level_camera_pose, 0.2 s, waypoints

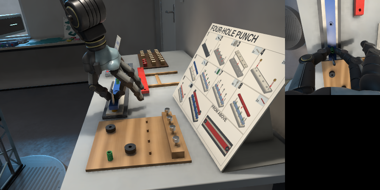R -124 286 678, 10 97 23, 99 -9 -6, 9, tips 0 -18 176, 30 95 176, 0 15 178, -30 95 176. Base. Camera 360, -3 40 91, 100 8 0
R469572419510597523599491494009t500500500i500500500m500500500r500500500 B500500500

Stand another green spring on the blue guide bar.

R469572421510599504599490496000t500505499m500492497
